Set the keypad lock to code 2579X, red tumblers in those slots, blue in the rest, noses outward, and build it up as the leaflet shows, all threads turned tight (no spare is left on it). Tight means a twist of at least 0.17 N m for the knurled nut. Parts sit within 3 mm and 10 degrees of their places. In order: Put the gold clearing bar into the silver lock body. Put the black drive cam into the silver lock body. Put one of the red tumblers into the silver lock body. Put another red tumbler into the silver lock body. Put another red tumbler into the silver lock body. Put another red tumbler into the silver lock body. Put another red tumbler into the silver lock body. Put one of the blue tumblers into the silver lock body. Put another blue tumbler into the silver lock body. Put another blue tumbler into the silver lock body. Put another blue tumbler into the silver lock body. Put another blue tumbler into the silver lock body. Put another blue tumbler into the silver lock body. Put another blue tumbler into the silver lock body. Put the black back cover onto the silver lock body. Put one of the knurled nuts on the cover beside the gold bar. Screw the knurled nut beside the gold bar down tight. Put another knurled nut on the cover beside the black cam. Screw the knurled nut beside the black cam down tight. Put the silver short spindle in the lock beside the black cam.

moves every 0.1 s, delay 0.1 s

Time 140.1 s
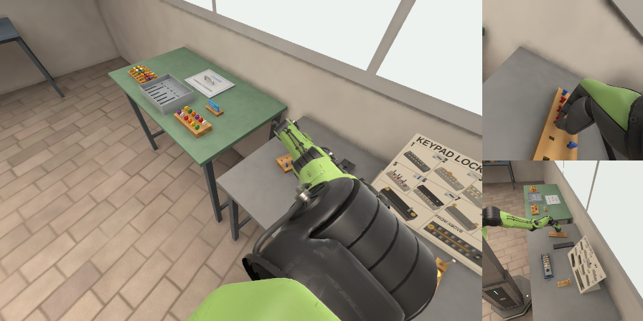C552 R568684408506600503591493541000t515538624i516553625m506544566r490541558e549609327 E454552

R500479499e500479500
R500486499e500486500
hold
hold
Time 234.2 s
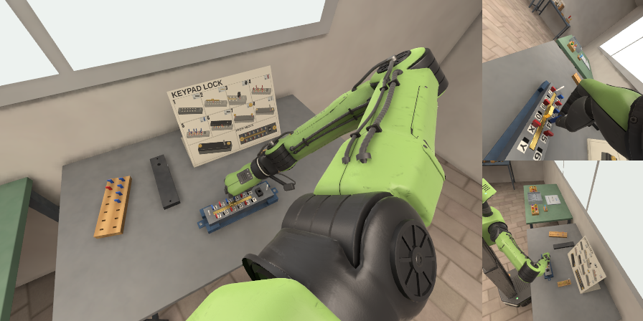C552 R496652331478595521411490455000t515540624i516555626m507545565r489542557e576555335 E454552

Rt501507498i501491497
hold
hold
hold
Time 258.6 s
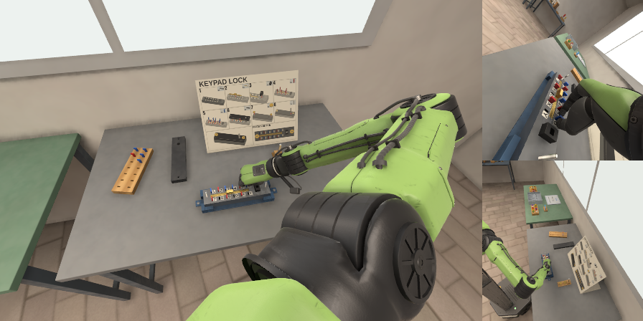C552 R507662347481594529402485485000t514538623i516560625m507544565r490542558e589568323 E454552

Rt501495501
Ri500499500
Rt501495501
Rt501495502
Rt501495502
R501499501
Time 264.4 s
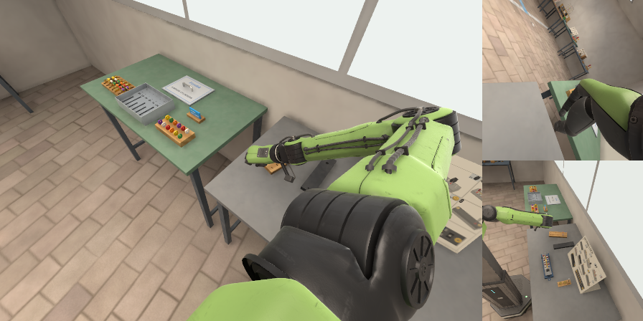C552 R514661372493591541403485517004t515533625i516560625m507543574r490540566e590574320 E454552

R518496539504518502500
R519497537504519502500
R520496535503519503500
R521496533503519503500
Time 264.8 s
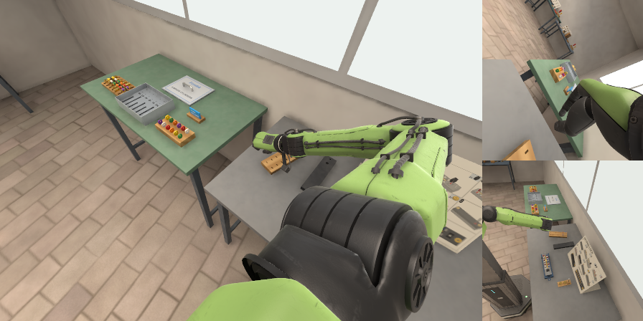C552 R522659388503589546411481542004t515533625i516560625m507543574r490540566e590578319 E454552

R521496531503518503500
R521497529503518504500
R522497527502519504500
R522498525502519504500
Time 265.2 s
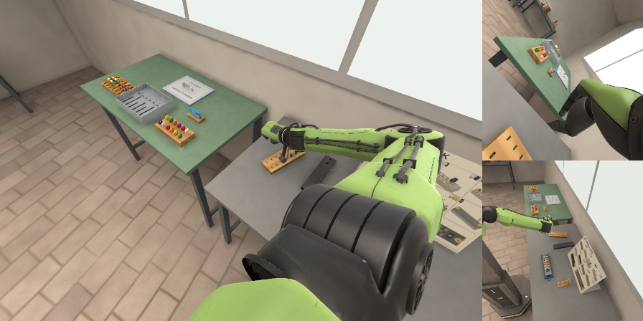C552 R531658400510588547424476561004t515533625i516560625m507543574r490540566e589583318 E454552

R522499523502518504500
R522500521502518505500
R522500520501518505500
R522501518501518505500
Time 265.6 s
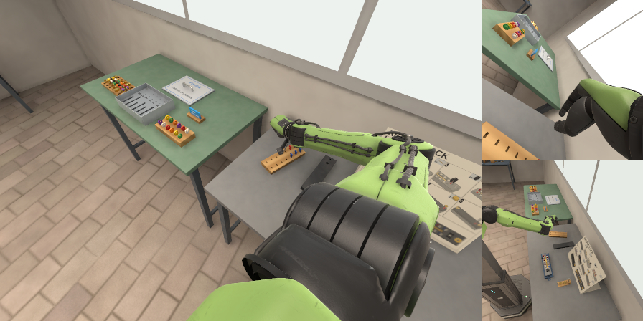C552 R541657410516588545445470578004t515533625i516560625m507543574r490540566e587589317 E454552

R522502516501518506500
R521502515501518506500
R521503512500518506500
R520505511500518506500
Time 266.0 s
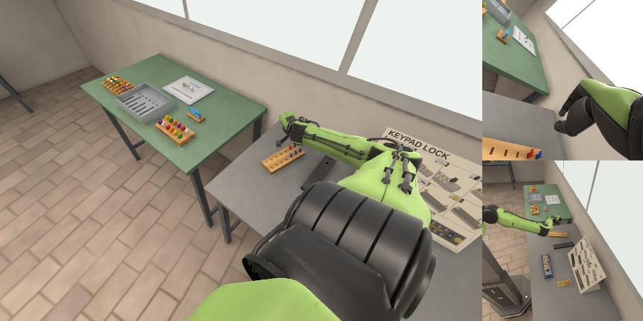C552 R551659417520589541473465590004t515533625i516560625m507543574r490540566e583594317 E454552

R519506509500518506500
R518506507500518506500
R517507505500517506500
R516508504499517506500
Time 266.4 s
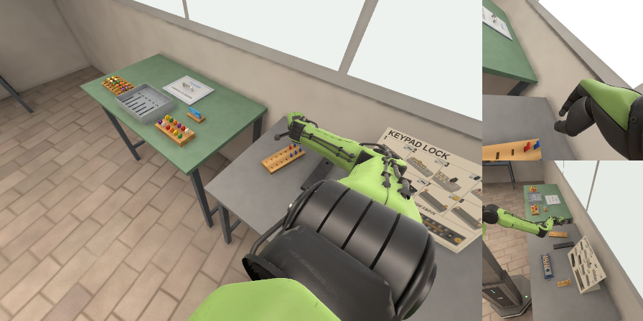C552 R559662420522591534501464593004t515533625i516560625m507543574r490540566e579600317 E454552

R514510502499518507500
R513510500499518507500
R511512498499517507500
R510513496498517506500
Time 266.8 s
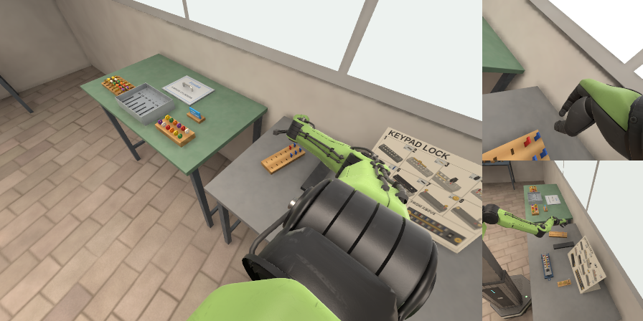C552 R565667420520594528528467590004t515533625i516560625m507543574r490540566e573604318 E454552

R508513495498518506500
R505514494498518507500
R502515492497517507500
R500516490497517506500
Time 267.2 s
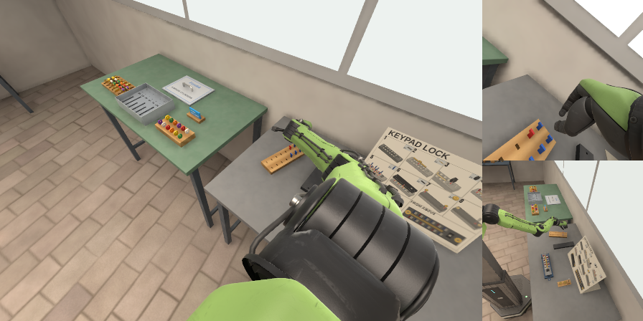C552 R568673418517597520554475581004t515533625i516560625m507543574r490540566e566608320 E454552

R498516490497517506500
R495517488496517507500
R492517487496518506500
R490516486495517506500
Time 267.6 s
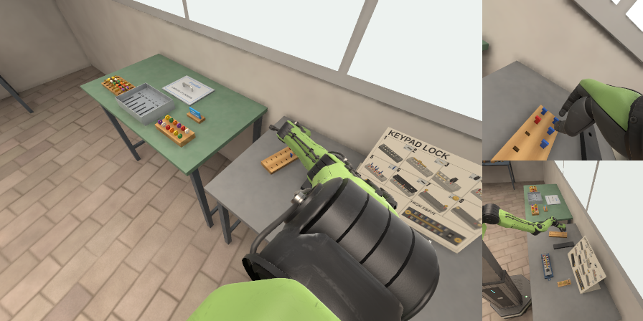C552 R567680414512599512572483568004t515533625i516560625m507543574r490540566e558611322 E454552

R489513488496513505500
R491509491497510503500
R495504494
hold
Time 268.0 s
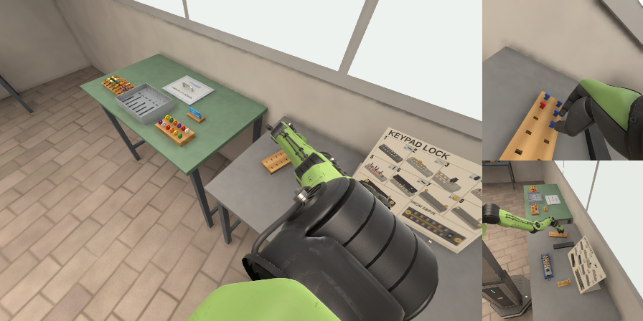C552 R562686408506600504585493551004t515533625i516560625m507543574r490540566e551612324 E454552

R500500499500500500500
hold
hold
R500499501
R500498502
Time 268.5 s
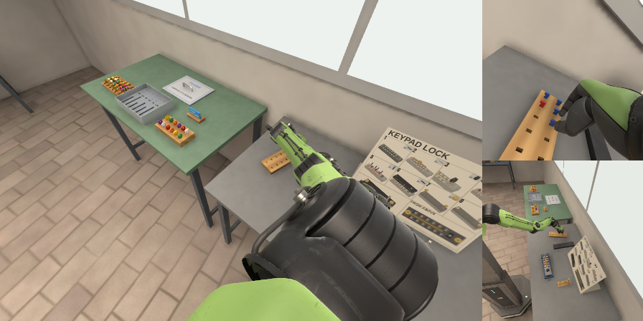C552 R562686408506600504586493551004t515533625i516560625m507543574r490540566e550613324 E454552

hold
hold
hold
R500502500
R500508500e499508501
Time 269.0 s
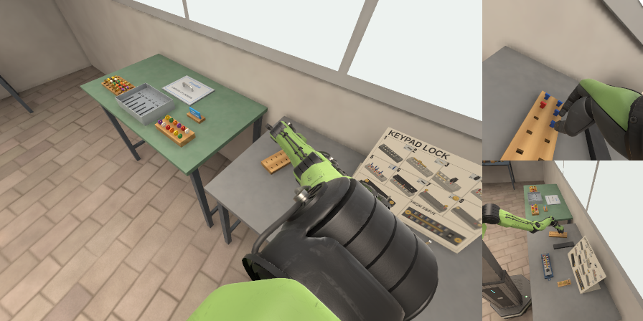C552 R562685408506600504586493551004t515533625i516560625m507543574r490540566e550612324 E454552

R499515500e500516500
R499517500e500518500
R500511501e499512501
R500504500
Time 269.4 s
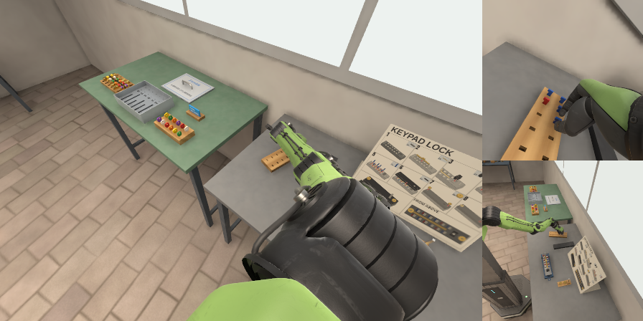C552 R562685408506600504586493551004t515533625i516560625m507543574r490540566e550612324 E454552

hold
hold
hold
hold
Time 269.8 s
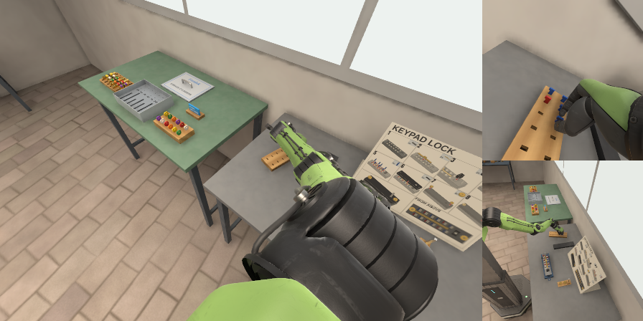C552 R562685408506600504586493551004t515533625i516560625m507543574r490540566e550612325 E454552

Rt500507499i501495500
hold
Rt500506500i501495500
Rt500503500i500495500
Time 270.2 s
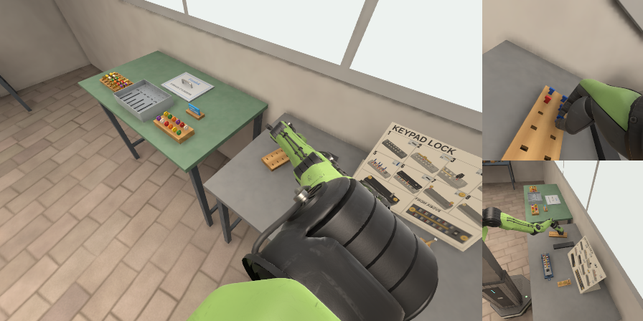C552 R562685408506600504586493551000t515538624i516556626m507543574r490540566e550612324 E454552

Rt500500499i500498500
Rt500504498i500494497m500500499r500500499
Rt501507498i501493497m500500497r500500497
Rt501508498
